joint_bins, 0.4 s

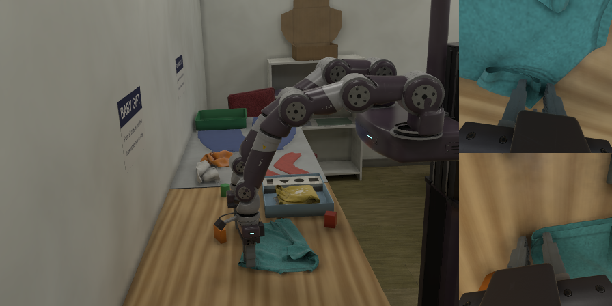R joints -11 84 26 33 0 36 96, 541 -96 15, 1 0 -100, -100 -10 -1, 23. L joints -5 88 2 66 -7 24 -159, 521 159 18, 1 5 -100, -17 98 5, 28. Torso joints 831. Base. Camera 527 1400 734, 3 -96 -29, -100 -1 -5

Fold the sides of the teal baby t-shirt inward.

128 125 131 131 128 126 129 32 126 129 127 126 127 130 131 32 128 128 128 128
